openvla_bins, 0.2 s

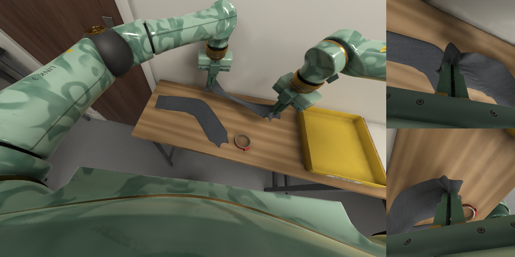R 302 -65 466, 0 45 89, 47 78 -40, 4. L 74 -191 529, 0 44 90, 100 7 -3, 3. Base. Camera 505, 0 -45 -89

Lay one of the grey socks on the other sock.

94 126 130 128 129 130 13 95 123 131 128 130 130 0 128 128 128
